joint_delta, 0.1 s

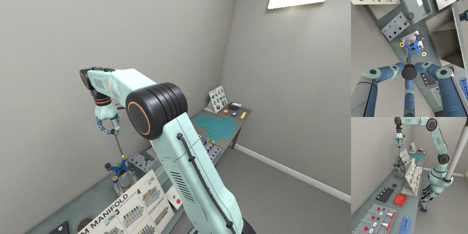R joints -1 25 65 0 85 -122, 556 10 442, 0 0 -100, -54 84 0, 23, tips 0 -20 146, 17 9 146, -17 9 146. Torso joints 309. Base. Camera 29 143 804, 57 -63 -53, -74 -67 0

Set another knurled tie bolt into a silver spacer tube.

R475478536500488440485t500516493i480488489m521488488 B500500500
